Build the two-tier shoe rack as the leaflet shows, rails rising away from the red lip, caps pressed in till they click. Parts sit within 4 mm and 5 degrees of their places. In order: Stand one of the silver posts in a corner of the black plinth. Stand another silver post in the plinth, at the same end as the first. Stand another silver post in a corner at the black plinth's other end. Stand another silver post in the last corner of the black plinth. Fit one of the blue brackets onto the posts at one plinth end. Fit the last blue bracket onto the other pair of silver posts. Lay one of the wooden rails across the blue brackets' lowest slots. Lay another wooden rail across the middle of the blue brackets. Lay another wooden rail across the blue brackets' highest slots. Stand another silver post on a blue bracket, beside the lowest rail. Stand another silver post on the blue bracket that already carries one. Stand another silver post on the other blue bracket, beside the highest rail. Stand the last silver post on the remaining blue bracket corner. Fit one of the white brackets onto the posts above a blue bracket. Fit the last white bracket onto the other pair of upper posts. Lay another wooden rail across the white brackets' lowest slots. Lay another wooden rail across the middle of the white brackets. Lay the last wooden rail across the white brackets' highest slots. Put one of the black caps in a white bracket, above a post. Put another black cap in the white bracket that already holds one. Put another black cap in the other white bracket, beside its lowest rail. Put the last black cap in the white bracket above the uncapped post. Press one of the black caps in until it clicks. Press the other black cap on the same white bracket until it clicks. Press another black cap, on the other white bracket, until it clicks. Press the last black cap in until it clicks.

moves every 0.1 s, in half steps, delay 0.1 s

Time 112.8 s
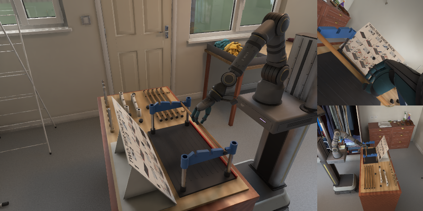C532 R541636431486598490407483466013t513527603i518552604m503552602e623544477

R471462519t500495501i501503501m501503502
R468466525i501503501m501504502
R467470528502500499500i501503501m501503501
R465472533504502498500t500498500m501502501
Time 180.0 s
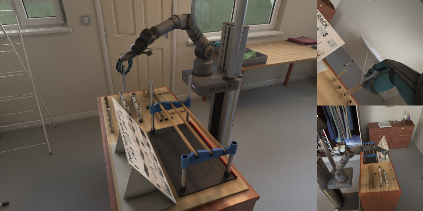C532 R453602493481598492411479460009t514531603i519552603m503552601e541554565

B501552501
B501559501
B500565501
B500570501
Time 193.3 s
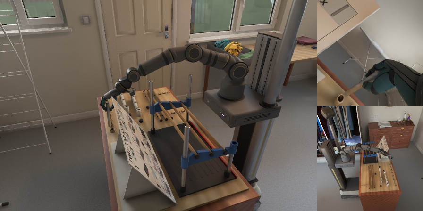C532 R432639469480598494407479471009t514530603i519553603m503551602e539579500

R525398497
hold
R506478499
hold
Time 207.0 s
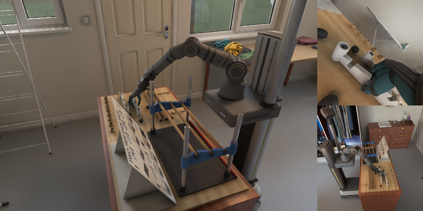C532 R459672530500600500404500472016t513526604i519555605m504555604e541578519

Rt501509498i499494499m500494498
Rt501510497i499494498m500495497
Rt501510496i500494498m500495497
hold
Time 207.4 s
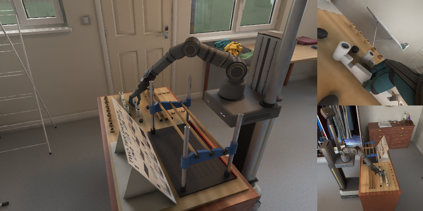C532 R459672530500600500404500472008t514531603i518551604m504551603e541578519

Rm500496499
Rt500510497
hold
hold
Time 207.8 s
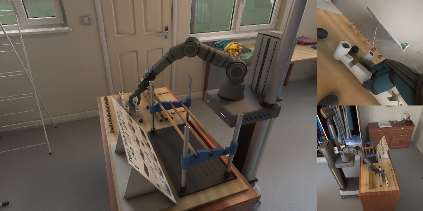C532 R459673530500600500404500472008t514531603i519551604m504551603e541578519

R500472500
R500442500e512466479
R500402500
R504378496
R522366487
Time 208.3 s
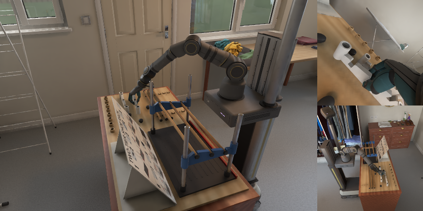C532 R459666530500600500404500471008t514531603i519552605m504551603e542574517

R540374478
R540410478
R527450487
hold
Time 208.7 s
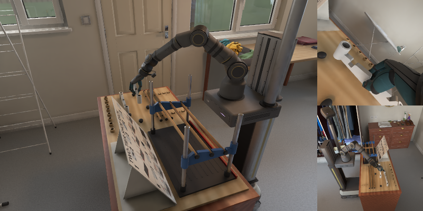C532 R463646528500600500404500472008t514531604i519552605m504551603e550561512

hold
hold
R530470479
R559444457502500499500
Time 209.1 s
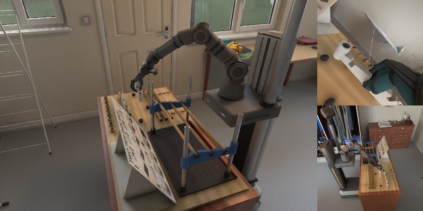C532 R465644527500600500404500472008t514531604i519552605m504551603e552559511

R586422435
R598420427
R601422419
R599426416500498500500
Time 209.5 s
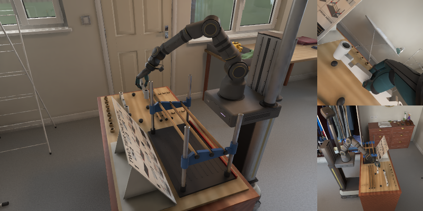C532 R475635519500600501404500472008t514531604i519552605m504551603e563549507

R598430409499490498500
R596432406499480498500
R594434402499468498500
R594436400499460498500
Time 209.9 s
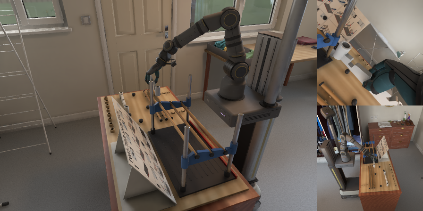C532 R490623505500600501405500468008t514531604i519552605m504551603e582540504

R589438396499454498500
R587440392499452498500
R583442388499450498500
R580444387499452498500
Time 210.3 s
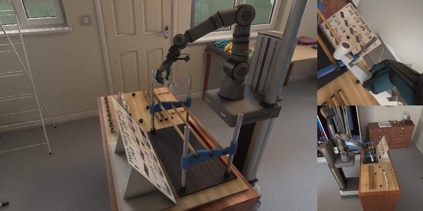C532 R505614489500600500415500448008t514531604i519552605m504551603e598538507

R576444382500452500500
R572446380500452500500
R569446377500450500500
R566448376499450498500
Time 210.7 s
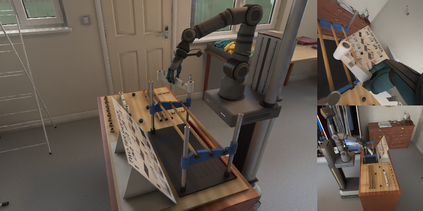C532 R517605471499600500431500428008t514531604i519552605m504551603e607538509

R562450373499452498500
R559452371499452498500
R555454368499452498500
R550456366499452498500
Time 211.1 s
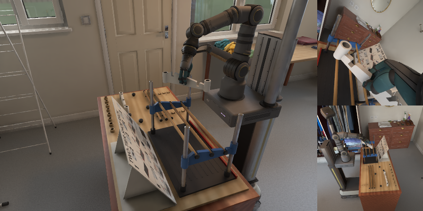C532 R527597451500600501453500412008t514531604i519552605m504551603e607538509

R546458363499452498500
R541460362498452501500
R536464360498452501500
R533466359498452501500
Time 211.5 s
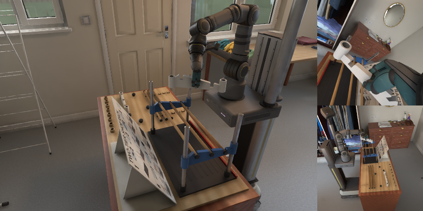C532 R535590430500600501477501403008t514531604i519552605m504551603e599538504

R528470357499452498500
R525472356499452498500
R518478355497454499500
R510486357497454499500
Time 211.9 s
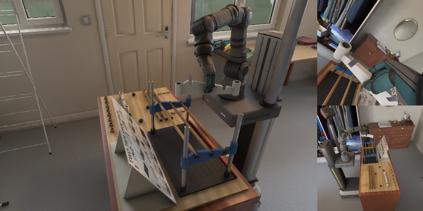C532 R540585407500600501503501400008t514531604i519552605m504551603e587540492

R505496375497460499500
R500508400498468501500
R499514434498478501500
R497516463498486501500
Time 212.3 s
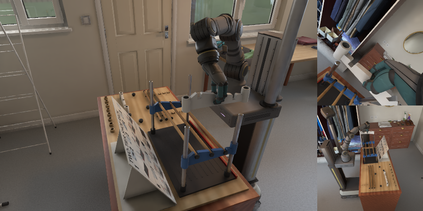C532 R541584386501600501526501404008t514531604i519552605m504551603e574551475

R499512485
R498506496498496501500
hold
hold
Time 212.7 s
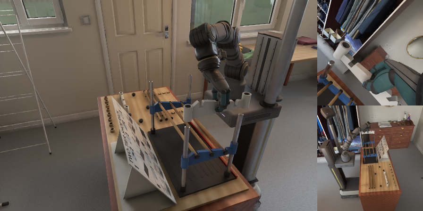C532 R541587381500600501532501405008t514531604i519552605m504551603e571556470

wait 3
R497498504
R497496504
hold
hold
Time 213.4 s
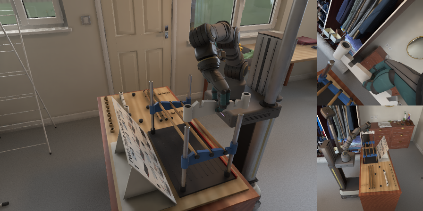C532 R541587381500600500533501405008t514531604i519552605m504551603e571556470

hold
R500520509498498501500
R500540513497496504500
R500558513
R500562509499496503500
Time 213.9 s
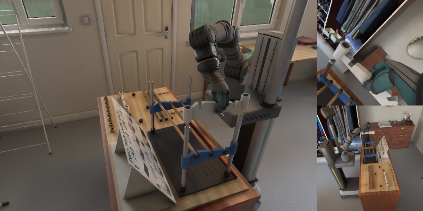C532 R541589382499600500533500406008t514531604i519552605m504551603e571555471

R498554505
R499540503
R499524503
hold
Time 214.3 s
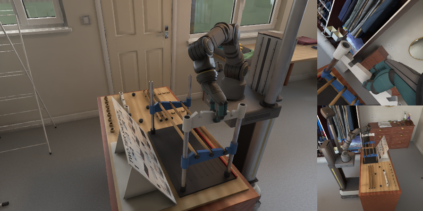C532 R541598383498600500535500406008t514531604i519552605m504551603e571553473

hold
hold
hold
R499496503t500505498i500497499m500498499
R499494503t501500500i500499500m500499500
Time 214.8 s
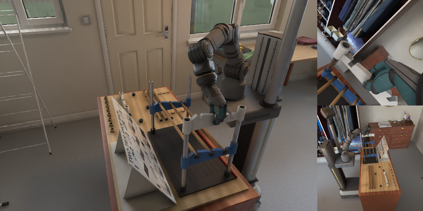C532 R541600383498600500535500406008t514531604i519552605m504551603e571553473

R499490503t500499500i500501500m500501500
R499484503t500499500i500502500m500502500
R499468503t500498500i500503500m500503500
R500448504t500498500i500503500m500503500
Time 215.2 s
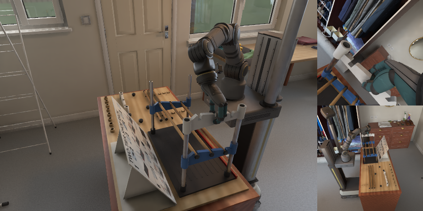C532 R541598383498600500535500406011t514529604i519553605m504553603e571553473

R497420517500506500500t499491500i500507500m500507501
R496402538500514500500t499490500m501506501
R491418576500524500500
R486452612500532500500i501502501m501502501
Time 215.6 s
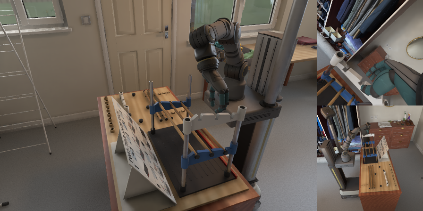C532 R541586386498600500531500405026t513521604i519560605m504560604e572552474

R477490639500536500500t500498501m501501501
R471516648500538500500
R463532647500538500500
R457542644501538497500
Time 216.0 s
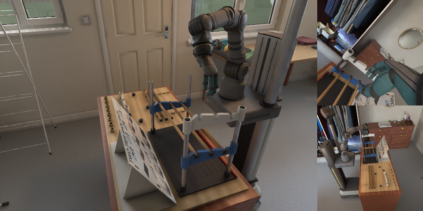C532 R538584406498600499513500401031t513518605i520561606m505561605e582542489

R451550640501538497500
R447554636501538497500
R442558631502538499500
R439560628502538499500
